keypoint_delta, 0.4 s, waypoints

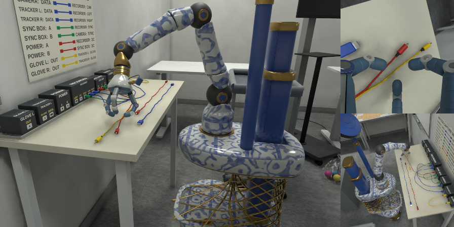R -184 310 817, -3 84 -55, -90 -27 -36, 41, tips 0 -28 133, 25 14 132, -24 14 132. Base. Camera 1156, 0 35 94, 100 -1 0

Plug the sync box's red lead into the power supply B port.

R501505493500499499509501499t500502500i500500500m501499500 B500500500
